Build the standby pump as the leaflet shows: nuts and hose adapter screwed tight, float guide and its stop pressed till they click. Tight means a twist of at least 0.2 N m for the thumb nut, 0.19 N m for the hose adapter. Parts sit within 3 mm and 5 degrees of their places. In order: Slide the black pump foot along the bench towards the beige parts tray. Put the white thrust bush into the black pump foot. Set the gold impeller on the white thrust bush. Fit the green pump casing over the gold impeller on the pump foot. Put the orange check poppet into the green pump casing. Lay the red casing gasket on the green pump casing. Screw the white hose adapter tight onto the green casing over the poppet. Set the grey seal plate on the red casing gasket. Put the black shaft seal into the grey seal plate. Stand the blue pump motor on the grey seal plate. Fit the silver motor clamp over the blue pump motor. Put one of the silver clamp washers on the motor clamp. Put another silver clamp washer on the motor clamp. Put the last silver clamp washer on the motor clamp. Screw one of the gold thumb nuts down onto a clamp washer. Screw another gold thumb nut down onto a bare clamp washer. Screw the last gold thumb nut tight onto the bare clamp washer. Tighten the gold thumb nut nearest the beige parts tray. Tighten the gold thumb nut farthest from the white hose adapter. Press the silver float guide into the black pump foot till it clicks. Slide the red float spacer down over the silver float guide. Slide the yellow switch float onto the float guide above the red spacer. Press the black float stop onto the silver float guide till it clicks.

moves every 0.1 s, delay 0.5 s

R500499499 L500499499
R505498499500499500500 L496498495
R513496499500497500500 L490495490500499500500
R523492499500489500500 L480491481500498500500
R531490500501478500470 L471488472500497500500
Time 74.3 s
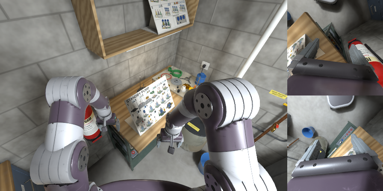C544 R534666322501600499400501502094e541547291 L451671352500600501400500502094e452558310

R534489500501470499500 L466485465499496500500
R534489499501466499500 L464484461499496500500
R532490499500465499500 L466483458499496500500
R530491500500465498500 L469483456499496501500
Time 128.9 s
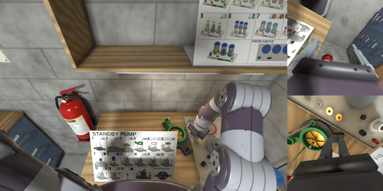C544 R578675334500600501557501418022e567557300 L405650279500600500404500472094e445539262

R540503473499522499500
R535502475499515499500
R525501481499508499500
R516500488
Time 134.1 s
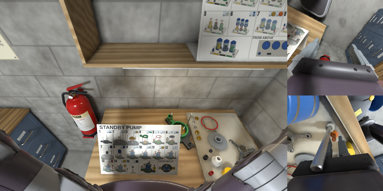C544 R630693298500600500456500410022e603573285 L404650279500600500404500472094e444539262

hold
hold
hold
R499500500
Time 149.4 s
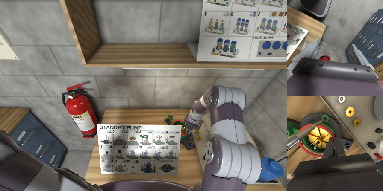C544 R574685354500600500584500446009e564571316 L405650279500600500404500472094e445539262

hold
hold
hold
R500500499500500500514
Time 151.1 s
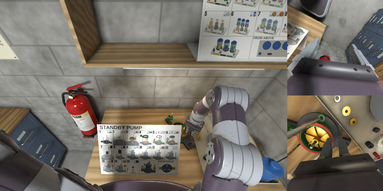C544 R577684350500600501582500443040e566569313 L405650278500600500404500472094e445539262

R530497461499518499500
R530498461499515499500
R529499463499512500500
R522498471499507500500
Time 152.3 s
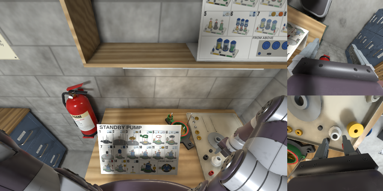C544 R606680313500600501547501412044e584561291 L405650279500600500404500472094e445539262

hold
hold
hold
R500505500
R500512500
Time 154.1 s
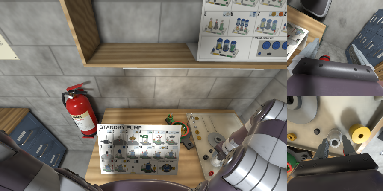C544 R606691313500600500547500412044e588568296 L405650279500600500404500472094e445539262

hold
hold
R499500499
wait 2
R499490500
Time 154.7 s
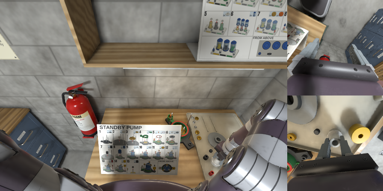C544 R606691313500600500547500412031e588568296 L405650279500600500404500472094e444539262

R497481502
R492473511
R485470521500499500500
R477471531500498500500
R471475539500497501500
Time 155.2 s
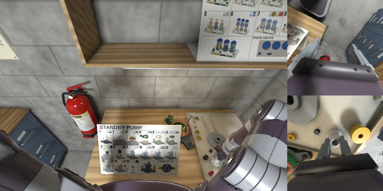C544 R606690312500600500547500412031e587567295 L405650279500600500404500472094e445539262

R468479543500496501500
R467482543501496501500
R467484543501496501500
R466485543501496501500
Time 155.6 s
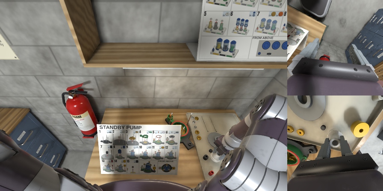C544 R601679319501600500548500412031e578559295 L405650279500600500404500472094e445539262

R465487543501496501500
R464488543501496501500
R464492543500496501500
R463496543501496501500
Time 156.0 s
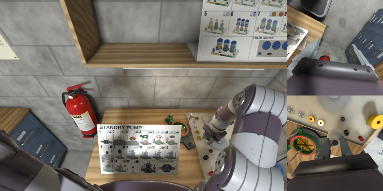C544 R588670337501600500552499415031e568557301 L405650279500600500404500472094e445539262

R463501543501497501500
R464505542501497501500
R466509540501497501500
R470510536
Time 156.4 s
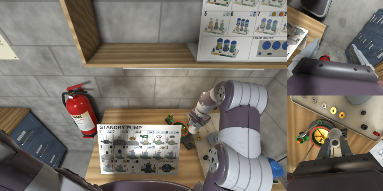C544 R574665356501600499557499418031e560560309 L405650279500600500404500472094e445539262

R477509527
R485506518
R492502509
hold
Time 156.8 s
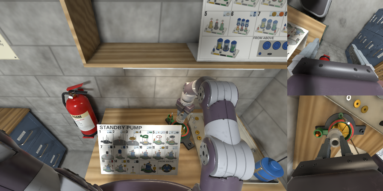C544 R559666374501600499561499421031e553570320 L405650279500600500404500472094e445539262

hold
hold
R501500499
hold
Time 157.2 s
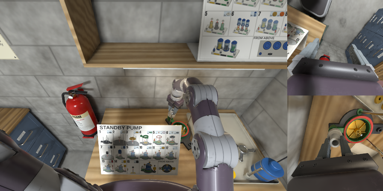C544 R550670385500600499562499421031e549578325 L405650278500600500404500472094e445539262

R501500499
R502501500
R503503500
R503504500
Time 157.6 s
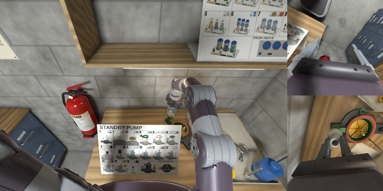C544 R550670385500600500562500421031e549578325 L405650278500600500404500472094e445539262

R502505500
R501505500
R501504499
R501504499
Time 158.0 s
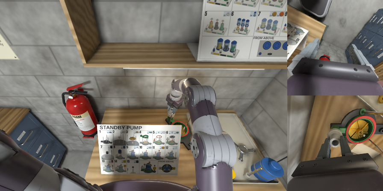C544 R551671385500600500562500421031e550579326 L405650278500600500404500472094e445539262

R500505499
R500505499
R500504499
R501504499
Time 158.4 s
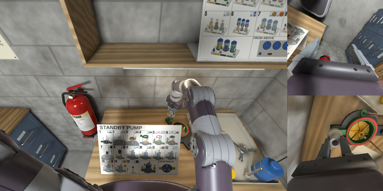C544 R551674385500600500562500421031e550580326 L405650278500600500404500472094e445539262

R501505498
hold
hold
hold
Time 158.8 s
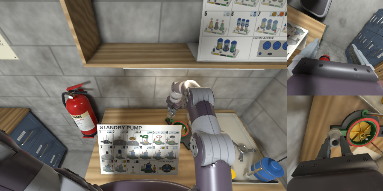C544 R551676386500600500562500421031e550582327 L405650278500600500404500472094e445539262

R501503498500522501500
R501503498500544501500
R502503498500552501500
R502503498499553501500
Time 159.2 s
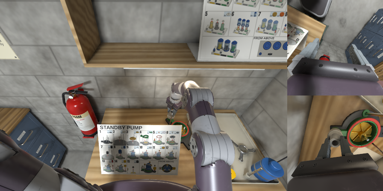C544 R551677386500600500562500421031e550582327 L405650278500600500404500472094e445539262

R502503498499553501500
R502503497500553501500
R502503497499554501500
R502503497499553501500
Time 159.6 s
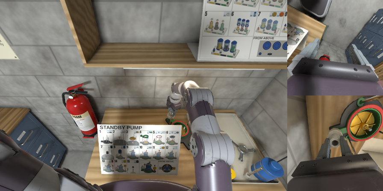C544 R551677386500600500515500401031e550582327 L405650279500600500404500472094e445539262

R502503497499553501500
R501503497499553501500
R501503496499553501500
R501502496499553501500
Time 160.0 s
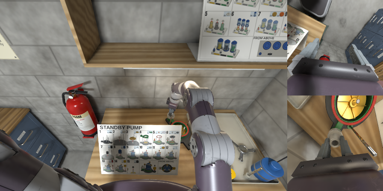C544 R551677386500600501440500420031e550583327 L405650279500600500404500472094e445539262

R501503496499554501500
R501503496499554502500
R500503496499553502500
R500502496499553502500
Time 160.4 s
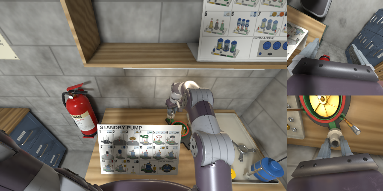C544 R551677386501600501401501486031e550583327 L405650279500600500404500472094e445539262

R500502497499553502500
R500502497499554502500
R500502497499554501500
R500502497499553501500
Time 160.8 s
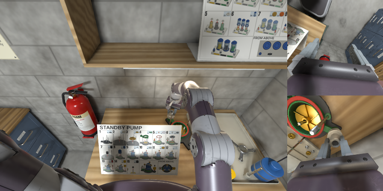C544 R552677386501600501421500562031e550583327 L405650278500600500404500472094e445539262

R500502497500553501500
R500502498500553501500
R500502498499553501500
R500502498500554501500
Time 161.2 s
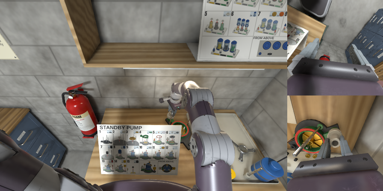C544 R551677386501600500489500599031e550583327 L405650278500600500404500472094e445539262

R500502498500554501500
R500502498500549501500
R500502498499531501500
hold
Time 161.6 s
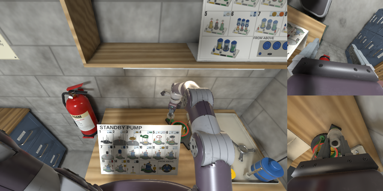C544 R551677386500600500563500578031e550583328 L405650279500600500404500472094e445539262

hold
R501502498500501501500
hold
hold
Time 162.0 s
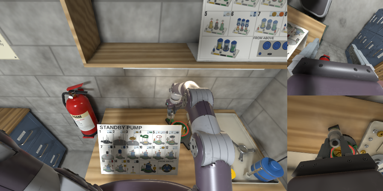C544 R551677386501600500597499523031e550583328 L405650279500600500404500472094e445539262

R501499499500500500500
hold
hold
hold
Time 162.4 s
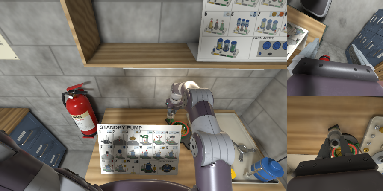C544 R552677386500600500598500521031e550583328 L405650279500600500404500472094e445539262

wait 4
R501499499500496500510
R500501498500477500500
R500502498500456500500
R500501498500447499500
R501500499500445499500
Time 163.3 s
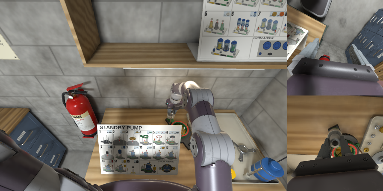C544 R551677386500600500598500521031e550583327 L405650278500600500404500472094e445539262

R500499499500445500500
R500499499500445500500
R501499499501445500500
R501499499501445500500
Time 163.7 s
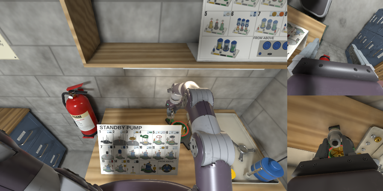C544 R551678385500600500579500561041e550583327 L405650278500600500404500472094e445539262

R500499499500445500500
R500500499500445499500
R500500499501445499500
R500499499501445500500
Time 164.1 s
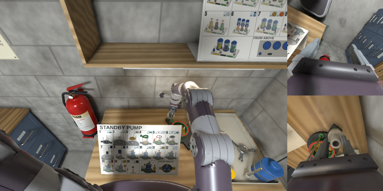C544 R551678385500600500508500600041e550583327 L405650278500600500404500472094e445539262

R501499499500445500500
R501499499500445499500
R500499499501445499500
R500499499501445500500
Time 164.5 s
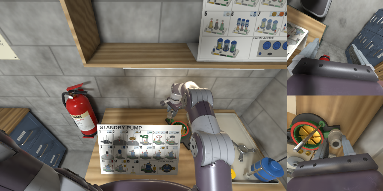C544 R551678385500600500432500573041e550583327 L405650278500600500404500472094e445539262

R501499499500445499500
R501499499500445499500
R500499499500445499500
R500499499501445500500
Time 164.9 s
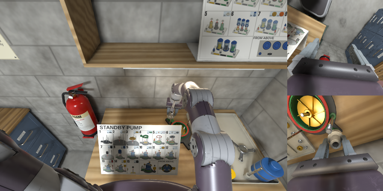C544 R551678385500600500400500499041e550583327 L405650278500600500404500472094e445539262

R500499499501445500500
R501499499501446499500
R501499499501445499500
R500499499500445500500
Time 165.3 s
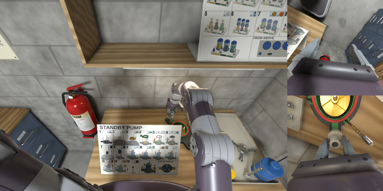C544 R551678385500600500434500425041e550583327 L405650278500600500404500472094e445539262

R500499499500445500500
R500500499501445499500
R501500499501445499500
R501499499501449500500
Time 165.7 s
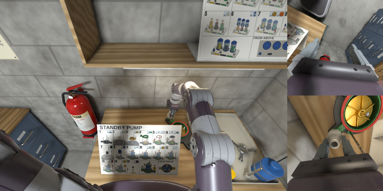C544 R551678385500600500510500401041e550583327 L405650278500600500404500472094e445539262

R500499499500469500500
R500499499500489500500
hold
hold
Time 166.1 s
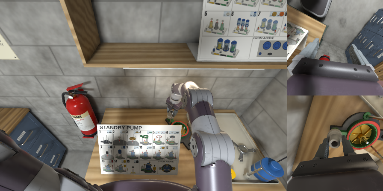C544 R551678385500600500581500441041e550583327 L405650278500600500404500472094e445539262

hold
hold
hold
R501499498
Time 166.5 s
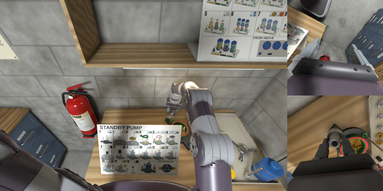C544 R551678385500600500597500477041e550583327 L405650278500600500404500472094e445539262

hold
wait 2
R500499499500523500460
R500499499500546500500
R500499499500555501500
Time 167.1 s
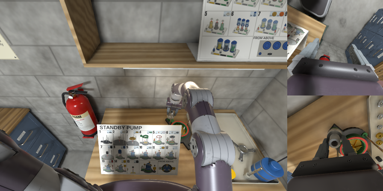C544 R551678385500600500597500476041e550583327 L405650278500600500404500472094e445539262

R502500499500556501500
R502500499499555501500
R503500498499555501500
R503500498500555501500
R503500497499555501500
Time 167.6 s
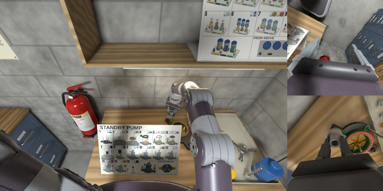C544 R551678385500600500578500437031e550583327 L405650278500600500404500472094e445539262

R503501497499556500500
R503501497499556500500
R503501497499555501500
R503501496500555501500
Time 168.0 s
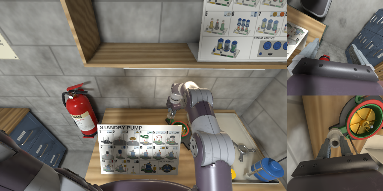C544 R551678385500600500505500400031e550583327 L405650278500600500404500472094e445539262

R502501497499555500500
R502501497499555500500
R502500497499555501500
R502500497499555501500
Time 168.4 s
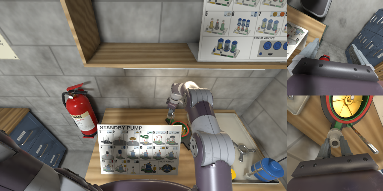C544 R551678386500600500429500429031e550583327 L405650278500600500404500472094e445539262

R501500497499555501500
R501500497500555501500
R501500497500555501500
R501500497500555501500
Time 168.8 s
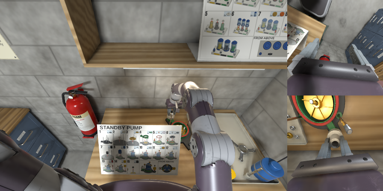C544 R551678386500600500400500505030e550583327 L405650278500600500404500472094e445539262

R501500498500556502500
R500500498500556502500
R500500498500555501500
R500500498500555501500
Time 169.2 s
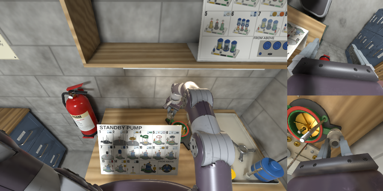C544 R551678385501600500436500577030e550583327 L405650278500600500404500472094e445539262

R501500499500555501500
R501500499500555501500
R501499499501555501500
R501499499501551501500
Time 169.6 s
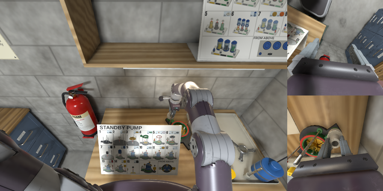C544 R552678385501600500515500599030e550583327 L405650278500600500404500472094e445539262

R501499499500532501500
hold
R501500499500502500500
hold
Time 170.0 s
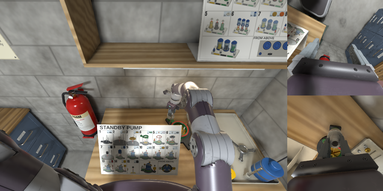C544 R552679385500600499583500556030e550584327 L405650278500600500404500472094e445539262

hold
R501499498501476500511
R501499498501453500500
R500499499500445500500
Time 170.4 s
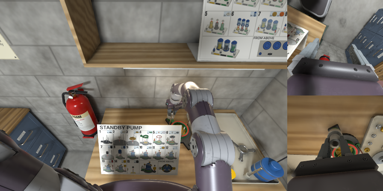C544 R552679385500600500598500520030e550584327 L405650278500600500404500472094e445539262

R500499500500445500500
R500499500501445500500
R501499499501445500500
R501499498500444500500
